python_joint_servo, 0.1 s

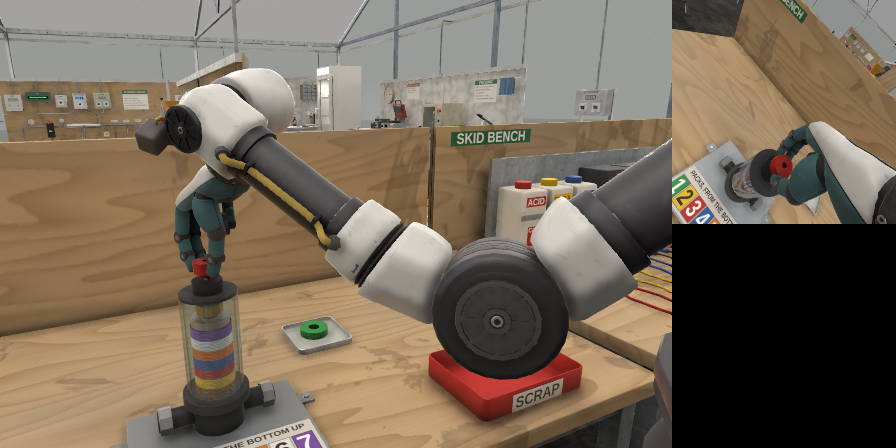R joints 42 -8 82 -21 -89 19, 617 -210 220, 0 0 -100, 93 -38 0, 25, tips 16 28 123, 24 67 124, 6 68 125, -10 40 60, -21 40 54. Torso joints 413. Base. Camera 227 232 413, 41 -88 -24, -91 -41 -1
arm.servo_j([0.734, -0.143, 1.437, -0.368, -1.560, 0.336])
arm.gripper.move(0.025)
arm.move_thumb(0.016, 0.028, 0.123)
arm.move_index(0.024, 0.067, 0.124)
arm.move_middle(0.006, 0.068, 0.125)
arm.move_ring(-0.010, 0.040, 0.060)
arm.move_little(-0.021, 0.040, 0.054)
torso.move(0.413)
base.move(0.000, 0.000, 0.000)

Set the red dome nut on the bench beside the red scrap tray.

arm.servo_j([0.730, -0.033, 1.507, 0.000, -1.588, -0.037])
arm.gripper.move(0.010)
arm.move_thumb(0.016, 0.049, 0.117)
arm.move_index(0.022, 0.057, 0.122)
arm.move_middle(0.006, 0.057, 0.121)
arm.move_ring(-0.010, 0.041, 0.058)
arm.move_little(-0.021, 0.040, 0.053)
